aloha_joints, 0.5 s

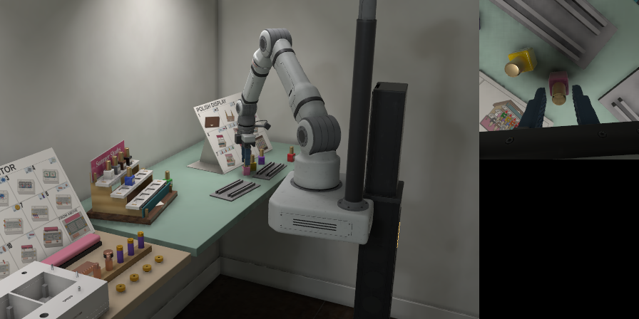R joints 49 47 98 0 36 97, 428 -426 61, 0 0 -100, -55 83 0, 34. Torso joints 570. Camera -242 1734 807, 29 -90 -31, -95 -31 1
[0.859, 0.823, 1.702, 0.000, 0.620, 1.697, 0.31, 0.570]

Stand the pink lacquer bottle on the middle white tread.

[0.859, 0.831, 1.701, -0.001, 0.613, 1.697, 0.12, 0.570]
